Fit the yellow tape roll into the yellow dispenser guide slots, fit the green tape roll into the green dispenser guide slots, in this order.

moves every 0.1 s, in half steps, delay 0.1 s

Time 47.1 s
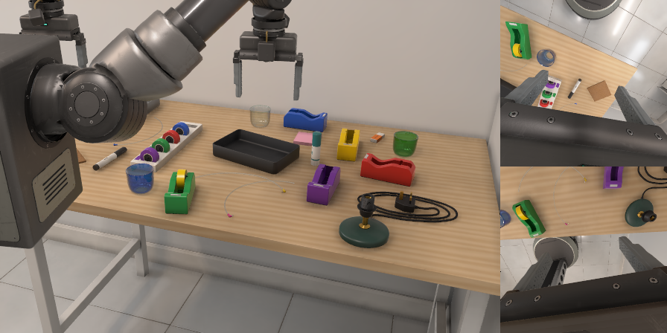C526 R511591511500600500599500486110e519505450 L395587532500600500401500513110e343489497

hold
B502500496
B506500485
B511500471
R504502500 B517499457
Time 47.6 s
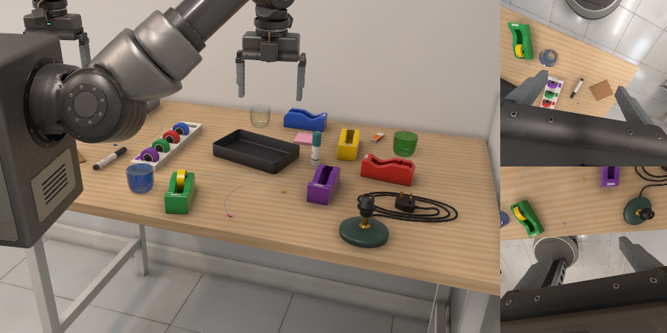C526 R515591508500600500598500482110e521505447 L400586533500600500402500518110e346489501

B522499445
R504502499 L504500500 B526499435
L504500500 B528498430
B528498427
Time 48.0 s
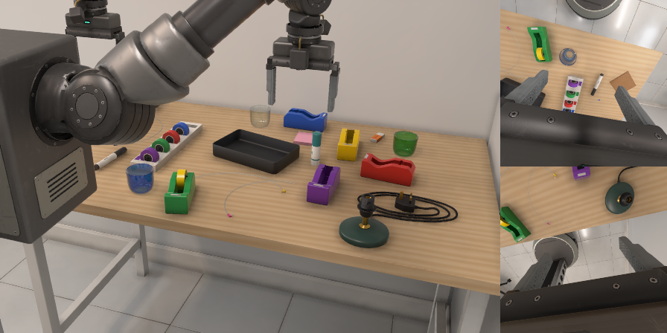C526 R532591492500600500593500464110e527505431 L424587539500600500406500535110e365489516

B529498427
R501500497 B527498432
B525498437
B521499448
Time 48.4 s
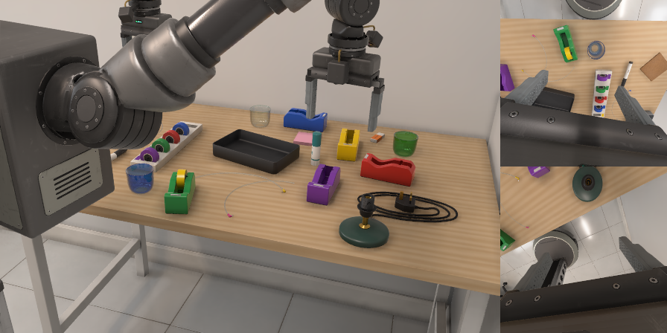C526 R548591471500600500584500446110e529505412 L451587539500600500416500554110e389490529

B516499461
R496496501 B511499472
L494498500 B505500487
R495498504
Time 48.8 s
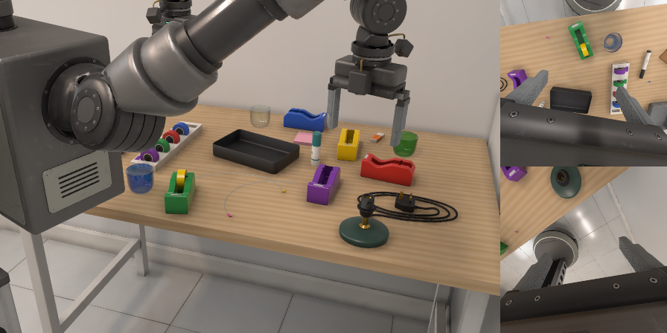C526 R553591461500600500579500439110e529505405 L463587538500600500421500561110e399489534

hold
L496500501
hold
hold
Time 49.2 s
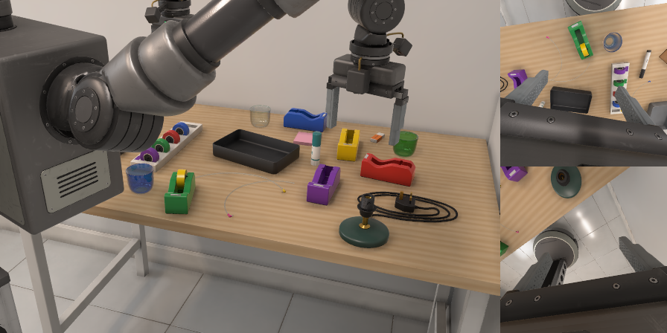C526 R552591462500600500579500439110e529505405 L461587538500600500421500561110e399489534

hold
hold
hold
L498520501496492501487
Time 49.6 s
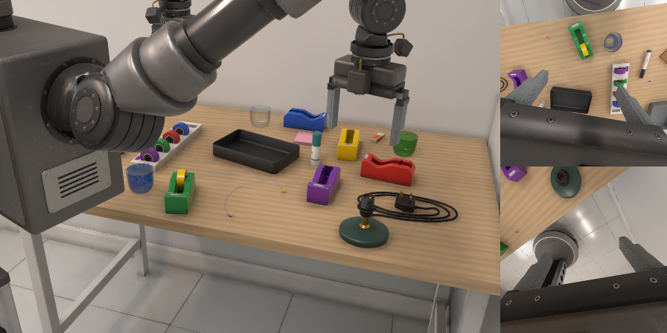C526 R552591462500600500579500439110e529505405 L462587538500600500421500561110e399489534

L499544503494484502460
L498576505489474504460
L496598508487466505460
L495614508483460506460e533580584
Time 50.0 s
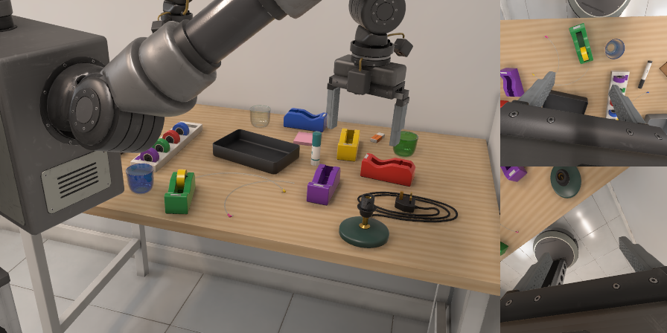C526 R552591462500600500579500439110e529505405 L461597538498600495414501551082e402494539

L495620508483458506472e529596591
L496620506482458504500e522610594
L496614506484460504500e515612586
L496598506487464505500e507602572
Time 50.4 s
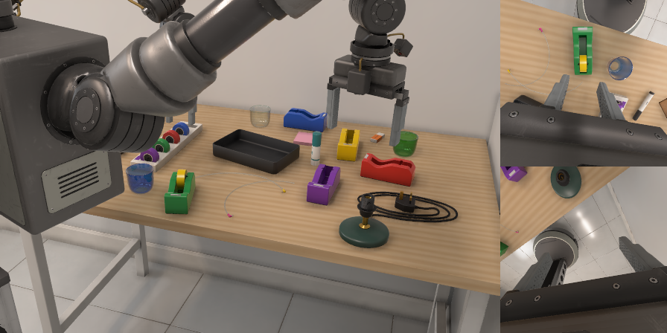C526 R552591462500600500579500439110e529505405 L461621540497598482403502524047e407512556

L498580505489470504500e502592559
L499558503492480503500e498568541
L498540501494486502500e498544524
L498520501
